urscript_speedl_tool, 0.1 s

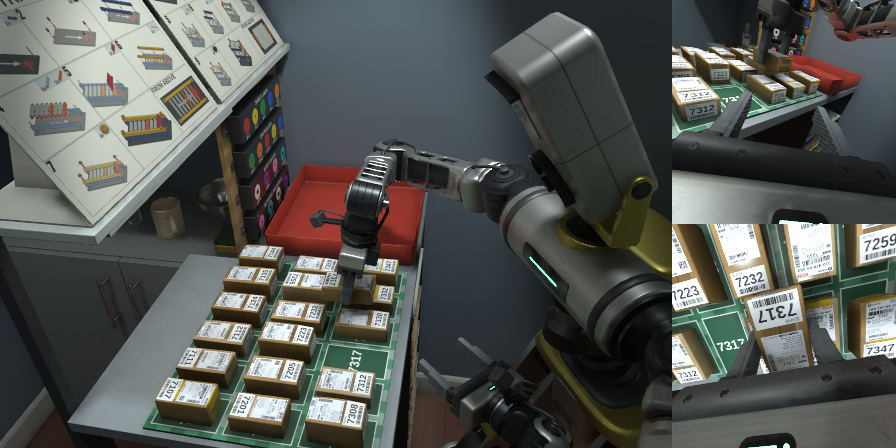R -7 695 839, -17 99 3, 19 0 98, 54. L 153 704 658, -54 0 84, 84 0 54, 76. Base. Camera 783, -3 54 84, 100 5 0

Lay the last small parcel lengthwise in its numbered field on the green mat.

speedl(in_tool([-0.064, -0.233, 0.010, -0.01, 0.00, 0.03]), a=5) # right
rq_move(144) # right
speedl(in_tool([0.000, 0.000, 0.000, 0.00, 0.00, 0.00]), a=5) # left
rq_move(79) # left
set_base([0.000, 0.000, 0.00])
